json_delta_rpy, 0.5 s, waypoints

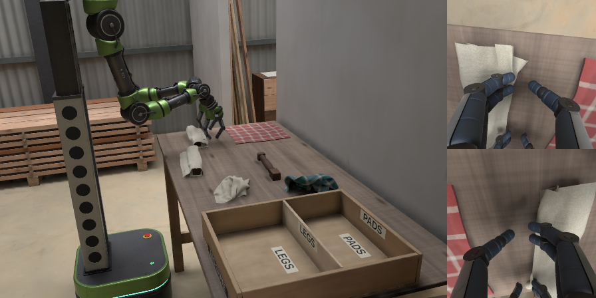R 526 -68 33, -9 0 -100, -100 0 9, 22, tips 0 -20 146, 12 19 147, -12 19 146. L 526 80 33, -9 0 -100, 100 0 -9, 22, tips 0 20 145, 12 -19 147, -12 -19 147. Base. Camera 104 -1969 685, 23 91 -35, 97 -26 -4

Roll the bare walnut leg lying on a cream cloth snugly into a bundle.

{"right": {"position": {"x": 0.4, "y": -0.1, "z": 15.1}, "rotation": {"roll": 0.0, "pitch": -0.1, "yaw": 0.0}, "thumb": {"thumb_x": 0.0, "thumb_y": -0.6, "thumb_z": 0.1}, "index": {"index_x": 0.0, "index_y": 0.1, "index_z": 0.2}, "middle": {"middle_x": 0.0, "middle_y": 0.0, "middle_z": 0.2}}, "left": {"position": {"x": 0.0, "y": -0.1, "z": 14.4}, "rotation": {"roll": 0.0, "pitch": -0.1, "yaw": 0.0}, "thumb": {"thumb_x": 0.0, "thumb_y": 0.1, "thumb_z": 0.0}, "index": {"index_x": 0.0, "index_y": -0.1, "index_z": -0.1}, "middle": {"middle_x": 0.0, "middle_y": -0.1, "middle_z": 0.0}}, "base": {"forward": 0.2, "left": -0.7, "turn_left": 0.0}}
